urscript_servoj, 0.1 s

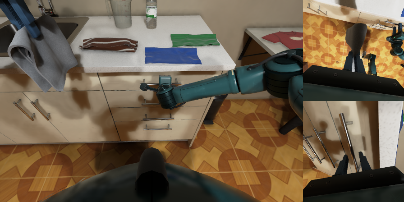R joints 85 15 -121 88 -164 63 23, 617 -53 817, 87 0 -50, 50 0 87, 33. L joints 143 49 -120 96 -59 97 41, 434 269 1136, 7 1 -100, -1 -100 -1, 9. Torso joints 341. Base. Head 0 48. Camera 108 0 1267, 67 0 -74, 0 -100 0
servoj([1.4891, 0.2592, -2.1093, 1.5303, -2.8611, 1.1051, 0.4062]) # right
rq_move(179) # right
servoj([2.4972, 0.8474, -2.0910, 1.6842, -1.0304, 1.6869, 0.7132]) # left
rq_move(235) # left
set_torso([0.341])
set_base([0.000, 0.000, 0.0000])
set_head([0.0016, 0.8375])

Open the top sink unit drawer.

servoj([1.4847, 0.2377, -2.1284, 1.4738, -2.8575, 1.0637, 0.4166]) # right
servoj([2.4971, 0.8478, -2.0919, 1.6851, -1.0306, 1.6857, 0.7184]) # left
rq_move(241) # left
set_head([0.0020, 0.8358])
